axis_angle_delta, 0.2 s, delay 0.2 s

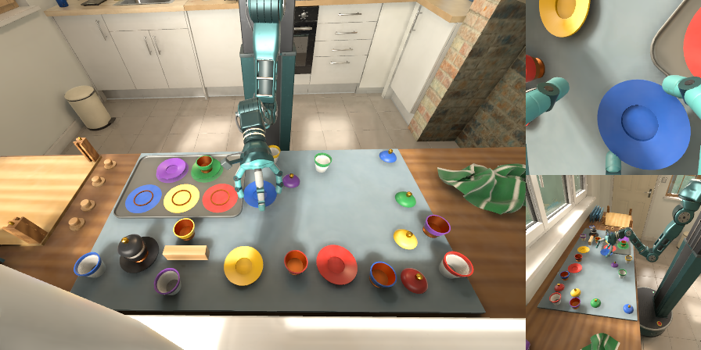R 548 -30 82, 47 6 -88, -88 -9 -47, 107, tips 0 -58 154, 55 32 153, -55 32 153. Base. Camera 947 -1 628, -66 -3 -75, -1 100 -4

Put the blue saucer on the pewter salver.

position: -0.6 -10.3 0.1; rotation: -0.01 0.04 -1.00 13.0; gripper: 9.2; thumb: 0.0 0.0 0.0; index: -1.1 -0.6 0.1; middle: 1.1 -0.6 0.1
base: 0.0 0.0 0.0
